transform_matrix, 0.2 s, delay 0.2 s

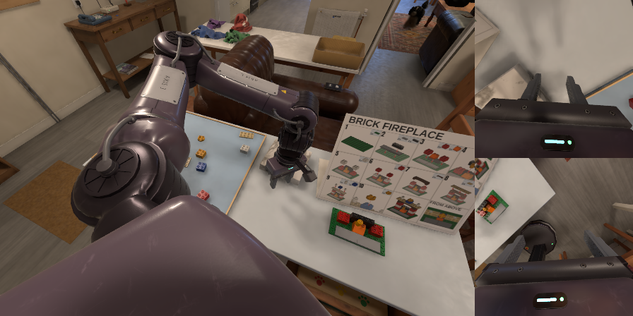R 471 -303 353, 3 -1 -100, -9 -100 1, 110. L 423 264 78, 0 0 -100, -97 23 0, 46. Base. Head 54 50. Camera 101 62 633, 37 51 -77, 81 -59 0
right matrix: 0.995 -0.093 0.031 0.471 -0.093 -0.996 -0.014 -0.303 0.032 0.011 -0.999 0.353; gripper: 0.110
left matrix: -0.231 -0.973 0.001 0.423 -0.973 0.231 -0.002 0.264 0.002 -0.002 -1.000 0.078; gripper: 0.046
base: 0.000 0.000 0.000
head: 0.941 0.881

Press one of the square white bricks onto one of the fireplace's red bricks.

right matrix: 0.995 -0.093 0.031 0.471 -0.093 -0.996 -0.015 -0.303 0.032 0.012 -0.999 0.353
left matrix: 0.078 -0.997 -0.004 0.413 -0.997 -0.078 -0.002 0.362 0.002 0.004 -1.000 0.074
head: 0.940 0.880
